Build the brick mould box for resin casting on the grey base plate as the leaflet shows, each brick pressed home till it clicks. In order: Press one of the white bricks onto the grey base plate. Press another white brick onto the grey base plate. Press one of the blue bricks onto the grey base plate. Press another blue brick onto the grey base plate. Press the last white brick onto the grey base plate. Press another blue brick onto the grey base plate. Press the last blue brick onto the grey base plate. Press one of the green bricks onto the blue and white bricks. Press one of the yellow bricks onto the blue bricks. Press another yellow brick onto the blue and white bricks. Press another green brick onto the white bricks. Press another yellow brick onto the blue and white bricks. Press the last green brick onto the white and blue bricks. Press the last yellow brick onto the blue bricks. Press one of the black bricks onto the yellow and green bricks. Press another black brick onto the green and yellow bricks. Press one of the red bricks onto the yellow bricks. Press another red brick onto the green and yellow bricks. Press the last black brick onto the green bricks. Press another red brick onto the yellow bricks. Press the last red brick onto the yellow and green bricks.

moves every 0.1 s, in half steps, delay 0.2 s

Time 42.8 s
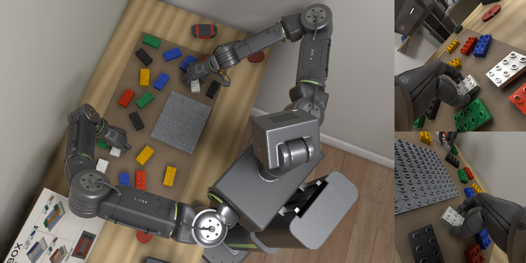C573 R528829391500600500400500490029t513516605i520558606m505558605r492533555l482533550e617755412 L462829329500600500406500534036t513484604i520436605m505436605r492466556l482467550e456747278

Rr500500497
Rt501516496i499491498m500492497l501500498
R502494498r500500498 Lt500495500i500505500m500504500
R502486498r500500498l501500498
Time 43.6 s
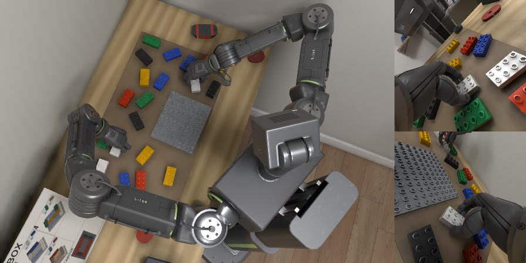C573 R528826391500600500400500490027t513518604i520557606m506558605r492533551l483533546e618755411 L462829329500600500406500534030t513482605i520440606m505439605r492466556l482467550e456748278

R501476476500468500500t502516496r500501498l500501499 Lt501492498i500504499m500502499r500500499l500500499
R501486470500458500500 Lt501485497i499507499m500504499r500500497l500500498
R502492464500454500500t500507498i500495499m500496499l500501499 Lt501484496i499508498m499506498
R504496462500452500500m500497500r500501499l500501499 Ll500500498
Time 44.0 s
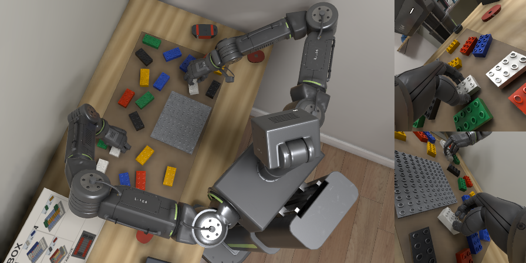C573 R528821388500600500402500479007t514531602i519550604m505551603r492534549l482534544e619752411 L462829329500600500406500534028t513482604i520441606m506440605r492466555l482467550e456748278

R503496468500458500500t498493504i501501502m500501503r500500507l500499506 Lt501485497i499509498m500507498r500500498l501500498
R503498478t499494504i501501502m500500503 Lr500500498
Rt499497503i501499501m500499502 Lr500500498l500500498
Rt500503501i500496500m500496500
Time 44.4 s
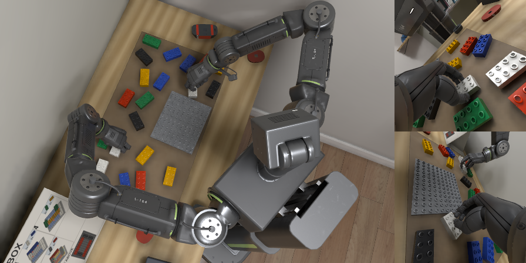C573 R529820383500600500411500454005t513531603i519548605m505550604r492534551l482533546e617751411 L462829329500600500406500534027t512480604i520441605m505441605r492466552l483467547e456748278

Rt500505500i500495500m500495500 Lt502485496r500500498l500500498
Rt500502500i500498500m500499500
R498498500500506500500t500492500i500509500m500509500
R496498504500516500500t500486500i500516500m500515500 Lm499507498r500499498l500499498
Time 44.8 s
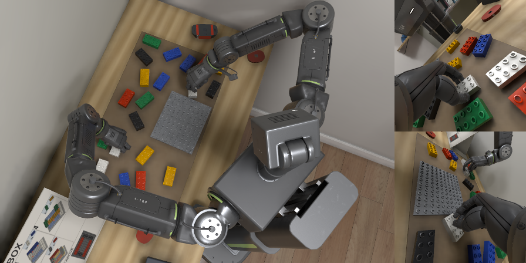C573 R529820382500600500412500452001t513532605i520545605m505546605r492534555l482533550e616751412 L462829329500600500406500534027t513480605i520441606m506441605r492466550l482467545e456748278

R492500508500528500500t500482500i500519500m500518500
R489504512500538500500t500482500i500519500m500518500
R489510512500544500500m500512500
R492514508500548500500 Lr500499499l500499499
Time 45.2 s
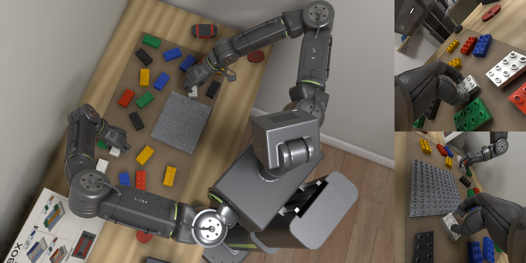C573 R528820383500600500408500461031t513518605i520561605m505562605r492534555l482533550e616751412 L462829329500600500406500534027t513480604i520441606m505441605r492466548l482466543e456748278

R496516504500544500500
R498514502500536502500
R500510500500524502500
hold
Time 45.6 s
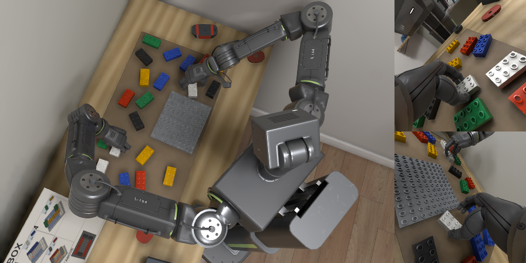C573 R526822385500600500401500486050t513508605i520571605m505571605r492534555l482533550e616753412 L462829329500600500406500534027t513480604i520441606m505441605r492465547l482465542e456748278

R500500498
hold
hold
hold
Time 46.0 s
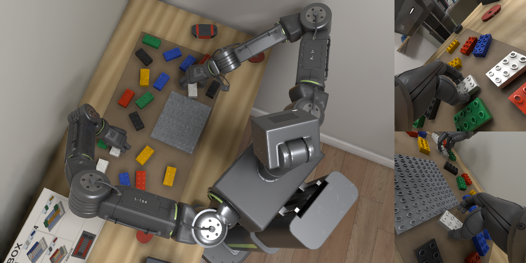C573 R526823385499600500400499494050t513508605i520571605m505571605r492534555l482533550e616755412 L462829329500600500406500534027t513480604i520441606m505441605r492465547l482465542e456748278

hold
R502516500500504498500t500505500i500496500m500496500
R502532502t500507500i500495500m500495500
R502536502502504498500i500495500m500495500
R500526500502502500500t500504500i500495500m500495500
R500514500t500504500i500495500m500495500
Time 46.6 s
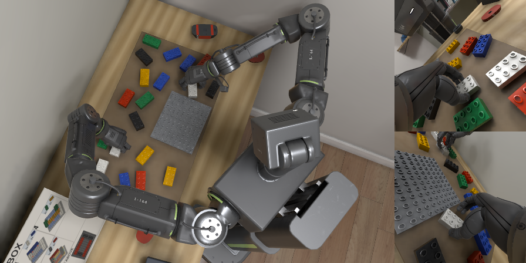C573 R526827385500600500400500495042t513513605i520567605m505567605r492534555l482533550e615756412 L462829329500600500406500534027t513480604i520441606m505441605r492465547l482465542e456748278

Rt500504500i500495500m500495500
Rt500504500i500495500m500495500
Rt500505500i500495500m500495500
Rt500505500i500495500m500495500
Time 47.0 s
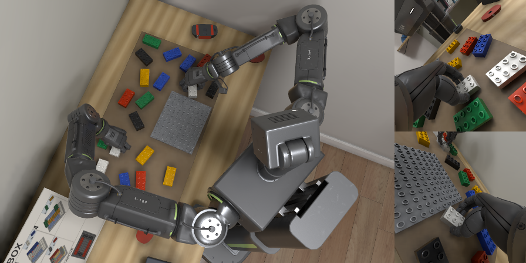C573 R526829386500600500400500496032t513517605i520561605m505561605r492534555l482533550e614757412 L462829329500600500406500534027t513480604i520441606m505441605r492465547l482465542e456748278

Rt500503499i500499499m500499499
R502498498t501509498i499496499m500497499r500500499l500500499
Rt501515496i499494498m500494497r500500497l500500498
Rt501516496i499493499l501500498
Ri499492498m499492497l501500498
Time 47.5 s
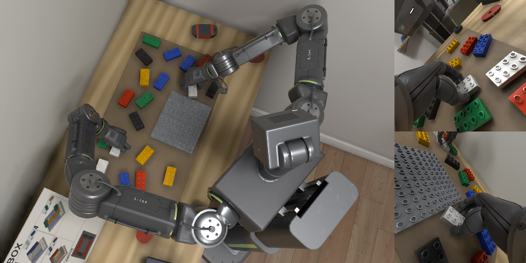C573 R526829386500600500400500496029t513518605i520559605m506560605r492534555l482533550e614757412 L462829329500600500406500534027t513480604i520441606m505441605r492465547l482465542e456748278

Rm499492498r500500498l501501498
Rr500500498l500500498
R500494498r500500498l500500498
R500486498
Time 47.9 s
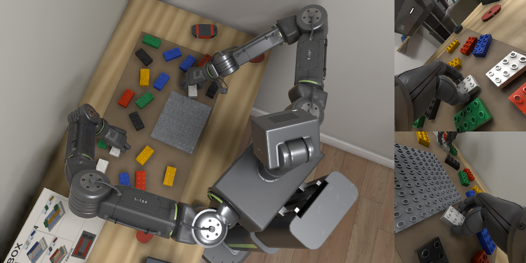C573 R526829386500600500400500496027t513520604i520559605m505559605r492534552l483533547e615757412 L462829329500600500406500534027t513480604i520441606m505441605r492465547l482465542e456748278

R500472498r499500498l500500498
R502456498e508474498
R502454494500492500500
R503462488500478500500r500501499l500501499
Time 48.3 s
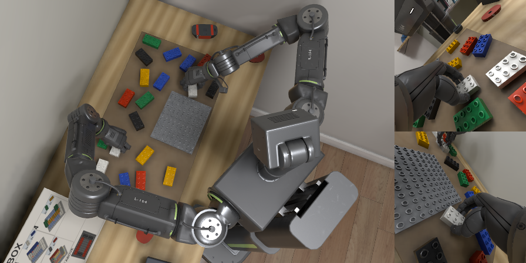C573 R526827386500600500400500496027t513520604i520559605m505559605r492534550l482533545e615757412 L462829329500600500406500534027t513480604i520441606m505441605r492465547l482465542e456748278

R503476482500464500500
R505486476500456500500
R505492474500452500500
R505494472498450500500r500501499l500501499
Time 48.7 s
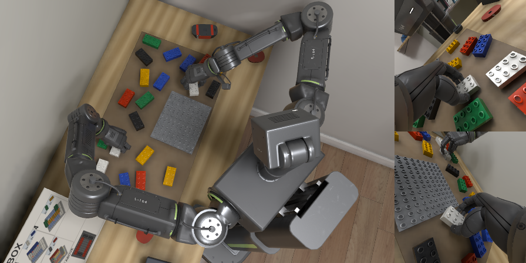C573 R527821384500600500401500486027t513520604i520559605m505559605r492534548l482534544e616752412 L462829329500600500406500534027t513480604i520441606m505441605r492465547l482465542e456747278

R505496470498450500500
R505498470498448500500
R505498470500448500500 Lt500485496r499499500
R505500470500448500500
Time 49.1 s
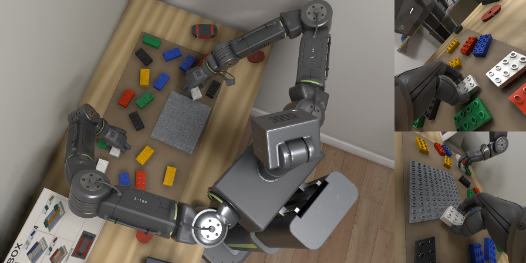C573 R527820380500600500409500459027t513520604i520559605m505559605r492535547l482535543e614750412 L462829329500600500406500534027t513480604i520441606m505441605r492465547l482465542e456747278

R505500470500448502500e476502505
R507500470500450502500
R507500470500450500500
R505502470500450500500
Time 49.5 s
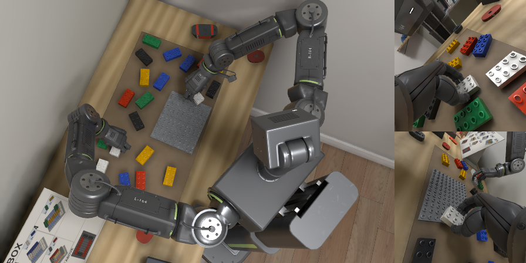C573 R528820375500600500425500434027t513520604i520559605m505559605r492535547l482535543e611751412 L462829329500600500406500534027t512480604i520441606m505441605r491464547l482465542e456747278

R505506474500450500500
R505508476500454500500
R505510476500466500500
R507512470500480500500
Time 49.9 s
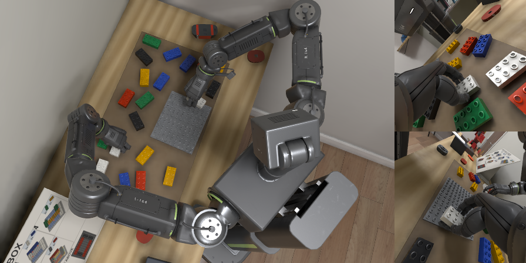C573 R529821371500600500447500415027t513520604i520559605m505559605r492535547l482535543e606753413 L461829329500600500406500534027t512480604i520441606m505441605r491464547l482465542e456748278

R505518472
R505522480
R502524490 Lt502485496
R502522496e488504499
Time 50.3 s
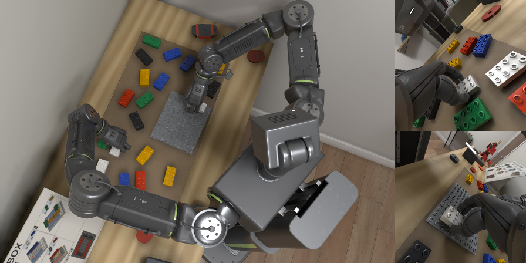C573 R530823367500600500461500408027t513520604i520559605m505559605r492535547l482535543e602754413 L461829329500600500406500534027t512481604i520441606m505441605r491464547l482465542e456747278

R502516498e490502500
hold
hold
hold
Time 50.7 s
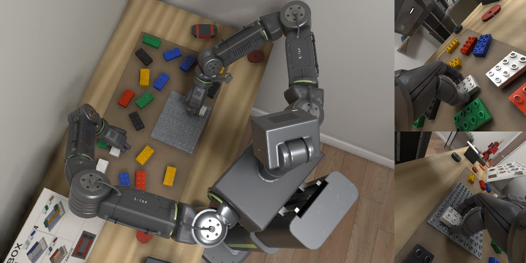C573 R530827366500600500461500408027t513519604i520559605m505559605r492535547l482535543e600755413 L462829329500600500406500534027t512481604i520441606m505441605r491464547l482465542e456748278

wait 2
R500500498
hold
R500502496
R500502496
hold
R500502498
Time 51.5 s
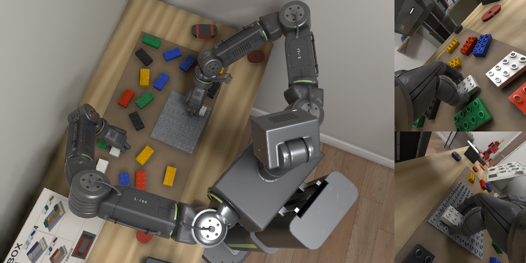C573 R530827366500600500461500408027t513519604i520559605m505559605r492535547l482535543e600755413 L461829329500600500406500534027t512481604i520441606m505441605r491464547l482465542e456748278

hold
hold
R502506498t501520494i499491498m500491496r500501500 Lt503485497
R502512498t503533486i498484495m500484493r500500501l500499501
R502518498t505543477i498478492m499479490
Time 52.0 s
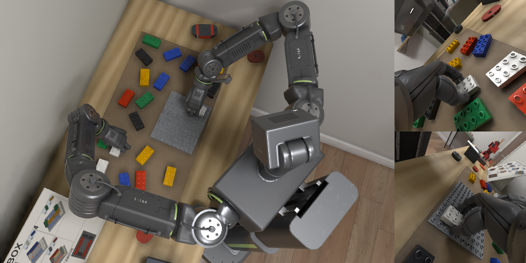C573 R530828365500600500461500408027t513519604i520559605m505559605r492535547l482535543e600756413 L462829329500600500406500534027t512481604i520441606m505441605r491464547l482465542e456748278

R502522498r499500500
R502524498l500501500
R500524500t506543477i496478492r500501499
hold
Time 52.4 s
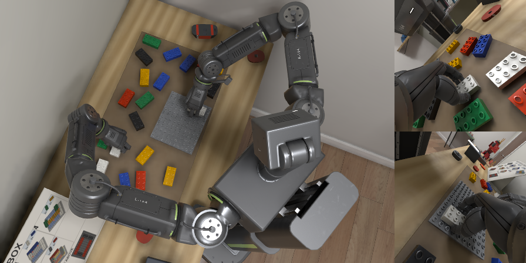C573 R530829365500600500461500408025t512520604i521558605m503558604r491536548l481534543e600756413 L462829329500600500406500534027t513481605i520441606m505441605r491464547l482465542e456748278

hold
R500520500
Lt500485496
hold
hold
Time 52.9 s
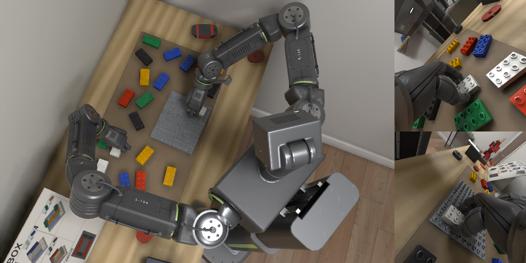C573 R530829365500600501461501408025t512520604i519558604m503558604r492536547l481535543e599757413 L462829329500600500406500534027t514481605i520441606m505441605r491464547l482465542e456748279

R500508500t503524492i499489497m501489496 L500490500
R500496498t501500500i500499500m500499500 L500480500
R500494498t500499500i500501500m500501500 L500464500
R502494498t500499500i500502500m499501500 L502450500500498500500e502470490
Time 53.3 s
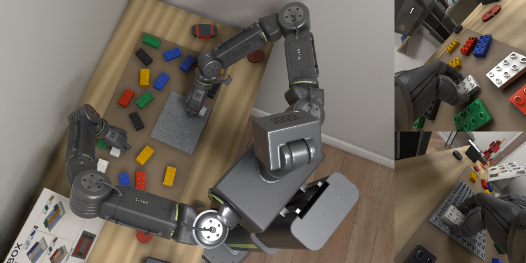C573 R530829365500600501462501408025t512520604i519558605m503558604r492536547l481535543e599757413 L462829329500600500406500534027t513481605i520441606m505441605r491464547l482465542e456748278

R502488498t500499500i500502500m499502500 L512444505500486500500e504462492
R502480498t500499500i500502500m500502500 L523446513500472500500e501474484
R500466498t500491499i500508500m501509500r500498502l501498502 L539458526500460500500e497492484
R500454500500502500500t500489500i500511501m502511501r500499502l500499503 L548472536500454500500e495506484
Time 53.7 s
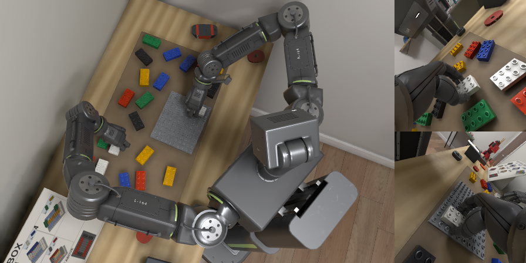C573 R530828365500600500461500408031t512517604i519560605m503560604r492536547l481535543e600756413 L462822329500600500405500532027t512481605i520441606m505441605r491464547l482465542e456743276

R506450508500512500500t500491500i500508500m502508500r500498505l501498504 L556486543500452498500e493520484
R513452519500526500500t500496500m501504500r500500504 L560494545500450498500e493526488
R522464533500538500500m501501500r500499503l500500502 L560496547502450498500e492530490
R530474545500546500500r500500502l500500501 L560498547502448500500e494526492
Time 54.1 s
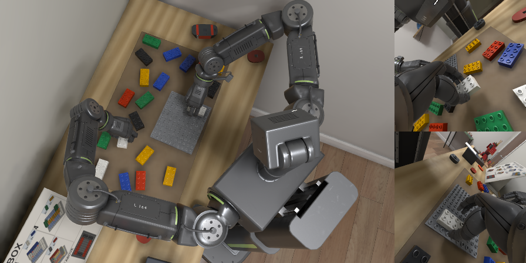C573 R530822366500600500460500408050t512508604i519570605m504570605r492535550l481534546e602753413 L469816335499600500400499509027t512481605i520441606m505441605r491464547l482465542e455742273

R533486556500550500500t501500500r500500502l500500501 L560500547502448500500e498516502
R535492558500550500500r500500502l500500501 L560500547500448500500e498516502
R537498560500550500500l500500501 L562500547500450498500e501506512
R535498560500550500500r500500501l500500501 L562500547502450498500e505494520
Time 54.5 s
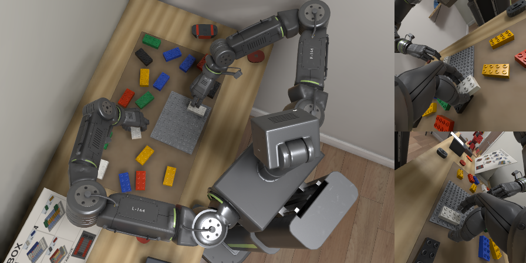C573 R534816373500600500439500421051t512507604i519570605m505571605r492534553l482533548e615751412 L479816343499600500402499479027t512481605i520441606m505441605r491464547l482465542e454746272

R537500558500552500500l501499501 L562500547502450500500
R535498558500552500500 L562500545502450500500
R537500558500550500500 L560500545502450500500
R537500560500550498500 L560500545502450500500e531440556
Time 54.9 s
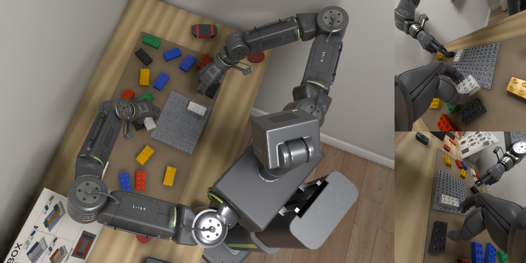C573 R540816383500600500418500442051t513507604i519570605m505571605r492534555l482533549e629753408 L489816351500600499412499452027t512481605i520441606m505441605r491464547l482465542e455745275

R535500560500550498500 L560500547502450500500
R535498560502550500500 L562498547502450500500
R535498558502550500500 L562500545502450498500
R537498558502550500500 L560502543502450498500
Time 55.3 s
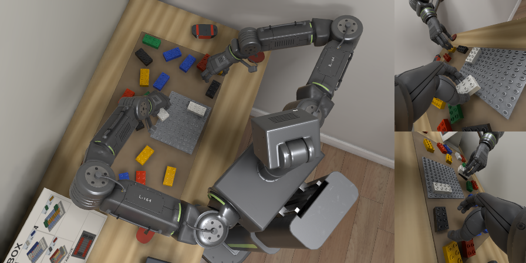C573 R546816394500600499405500469051t513507604i519570605m505571605r492534555l482532550e640756403 L499816359500600500430499429027t512481605i520441606m505441605r491464547l482465542e460736284

R537500558500552500500 L552506538500454500500
R535500558500550500500 L542510534500460500500
R530498551502544500500 L535514528502474502500e595470567
R524498541502536498500 L529518521e556498547
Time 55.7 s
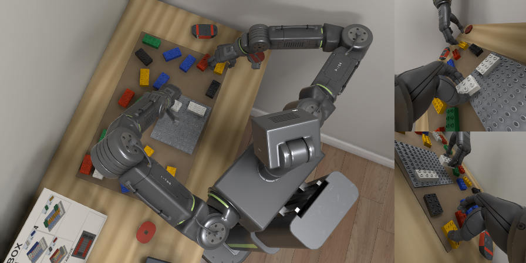C573 R552816404500600499400500498051t513507604i519570605m505571605r492534555l482532550e648759397 L509817367500600500453500412027t512481605i520441606m505441605r491464547l482465542e478719300

R515498523502524498500 L517528513e524518533
R508498510 L510536504e507528528
L508538498500500500500e497530522
L508532496e493528516
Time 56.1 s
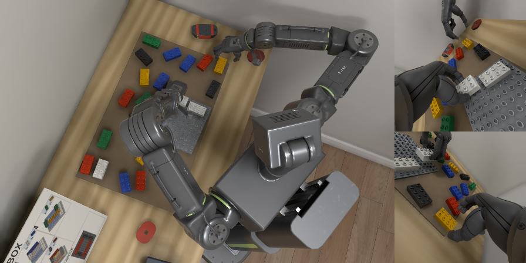C573 R557816412500600500402500520051t513507604i519570605m505571605r492534555l482532550e651761394 L514820372500600500463500407027t512481605i520441606m505441605r491464547l482465542e490715310

L510524494
L508516494
L506508494
hold
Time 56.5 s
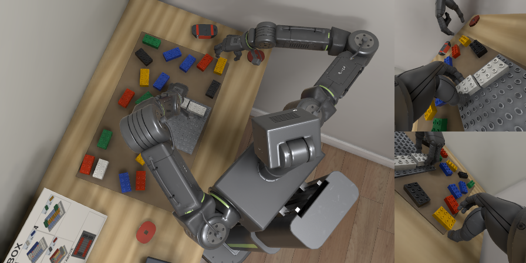C573 R557816412500600500402500522051t513507604i519570605m505571605r492534555l482532550e652761394 L515826372500600500463500407027t512481605i520441606m505441605r491464547l482465542e490720313

hold
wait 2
L500504496t504474491i498514496m500512495l500500501
L500510496t506461481i497521492m499519491r500500501
L500516496t507457477i497523491m499521490e490518506
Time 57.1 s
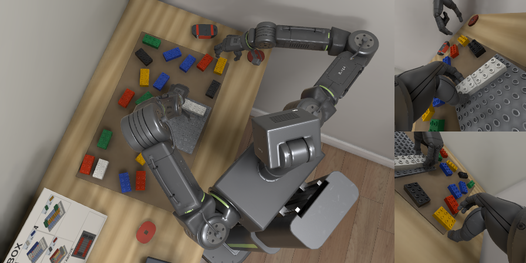C573 R557816412500600500402500522051t513507604i519570605m505571605r492534555l482532550e652761394 L516827372500600500463500407027t512481604i520442606m505441605r491464547l482465542e490720314

L500520496t507457477i498524491m499522490r500500499e488522505
L500522498r500500499
L498522498
L498518498t508457476
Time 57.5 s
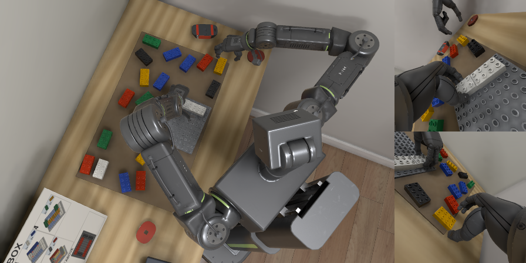C573 R557816412500600500402500522051t513507604i519570605m505571605r492534555l482532550e652761394 L516827372499600500463500407025t511479604i519442605m502442604r491464548l481465543e489722314

Lt507456476m505520491
hold
hold
hold
